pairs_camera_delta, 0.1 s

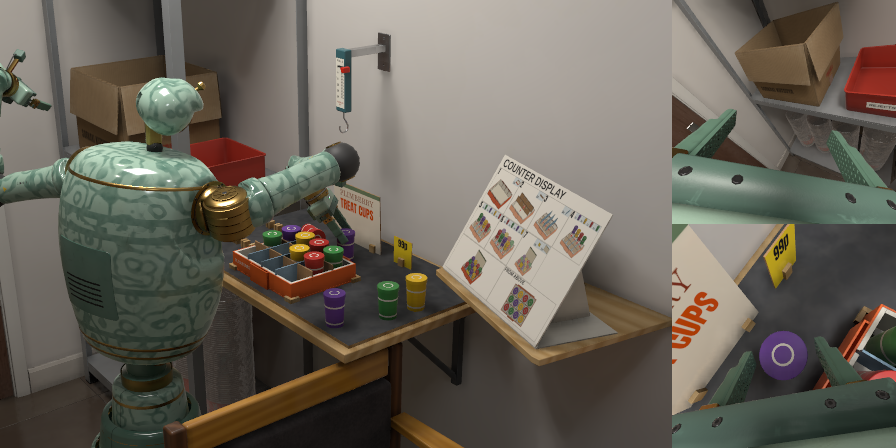R 23 26 2559, 57 79 23, -12 36 -93, 72. L -842 -361 2636, 20 5 98, 75 63 -19, 110. Base. Camera 1033, -1 -93 -36

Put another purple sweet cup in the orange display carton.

R: position x=+0 y=+0 z=+0 grip=-25 | L: position x=+0 y=+0 z=+0 | base forward=+0 left=+0 turn_left=+0.0
